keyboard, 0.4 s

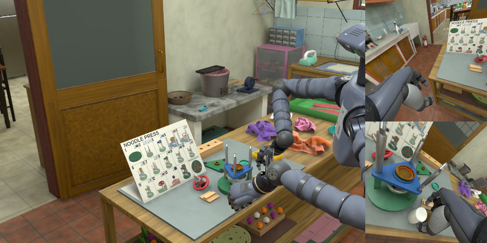R 344 885 1574, 0 100 0, -47 0 88, 33, tips 15 14 125, 15 80 125, 6 44 74, -10 40 66, -21 39 59. L 168 743 1106, 4 91 42, 100 0 -9, 15, tips 15 -26 124, 15 -68 125, 7 -43 74, -10 -40 66, -22 -39 59. Base. Camera 978, -1 37 93, 100 3 0

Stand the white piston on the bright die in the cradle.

R> d1 f18
